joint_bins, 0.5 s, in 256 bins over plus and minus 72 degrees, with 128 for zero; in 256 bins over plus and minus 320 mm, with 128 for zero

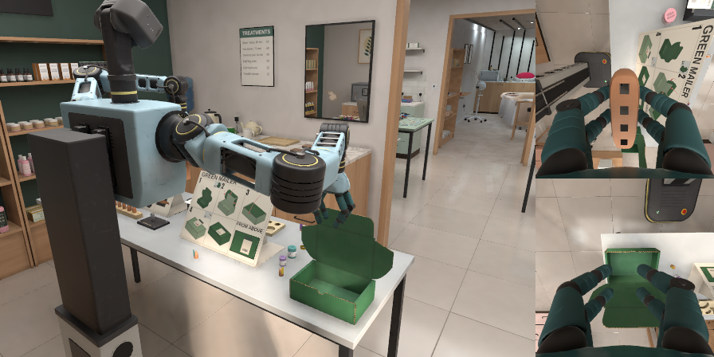R joints 127 104 -125 122 -97 95 110, 340 -430 1115, 0 0 -100, 0 100 0, 31, tips 19 -24 131, 19 24 131, -19 24 131, -19 -24 131. L joints 131 55 -116 125 -67 85 65, 371 184 1220, 0 0 -100, 100 1 0, 27, tips 19 21 130, 19 -22 131, -19 -22 131, -19 21 131. Torso joints 863. Base. Camera -481 -837 1515, 76 57 -30, 60 -80 -1

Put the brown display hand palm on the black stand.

128 128 128 128 128 128 128 72 128 128 128 128 128 128 128 128 128 128 128 128 128 128 128 128 128 128 128 27 128 128 128 128 128 128 128 128 128 128 128 128 128 141 187 128
